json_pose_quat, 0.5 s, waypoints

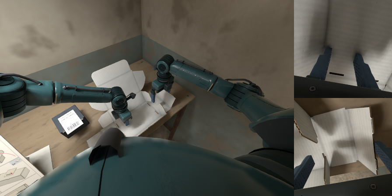R 498 -205 81, 0 0 -100, 41 -91 0, 110. L 429 22 15, 1 0 -100, -91 -40 -1, 40. Base. Camera 100 -19 591, 61 -16 -78, -25 -97 0
{"right": {"position": [0.498, -0.205, 0.081], "rotation": [0.001, 0.978, 0.209, 0.002], "gripper": 0.110}, "left": {"position": [0.429, 0.022, 0.015], "rotation": [0.002, -0.838, 0.546, -0.002], "gripper": 0.040}, "base": [0.000, 0.000, 0.000]}

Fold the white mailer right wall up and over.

{"right": {"position": [0.474, -0.148, 0.067], "rotation": [0.015, 0.977, 0.214, 0.004]}, "left": {"position": [0.428, 0.023, 0.003], "rotation": [0.006, -0.839, 0.545, -0.002], "gripper": 0.041}}
